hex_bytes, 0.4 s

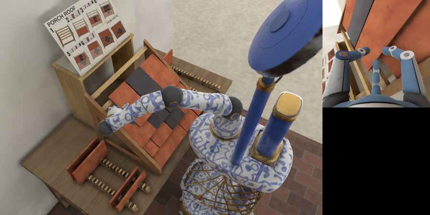R -219 1148 926, 16 52 84, -68 67 -28, 34, tips 0 -26 145, 21 12 145, -21 12 145. Base. Camera 2173, -1 78 63, 100 1 0

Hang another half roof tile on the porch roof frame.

93B7EF51978C9D29F7B9880077C83389A86484876385D849800800800
